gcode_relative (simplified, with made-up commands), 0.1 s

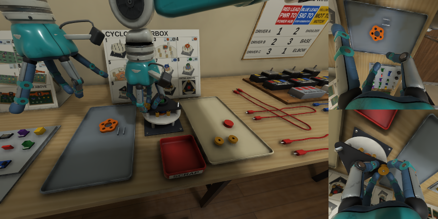R 429 -10 98, 1 0 -100, 30 95 0, 27, tips 0 -21 123, 21 0 123, 0 20 123, -21 0 123. L 427 156 160, 0 0 -100, -61 -79 0, 22, tips 0 18 123, 92 0 112, 0 -18 123, -91 0 113. Base. Head -10 38. Camera 162 -15 286, 77 -14 -62, -18 -98 0

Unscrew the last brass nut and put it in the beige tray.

T1 G91 G1 X0.3 Y0.2 Z-0.8 A-0.2 B0.0 C-12.6 S26.9
T2 G91 G1 X0.0 Y0.0 Z0.0 A0.0 B0.0 C0.0 S22.0
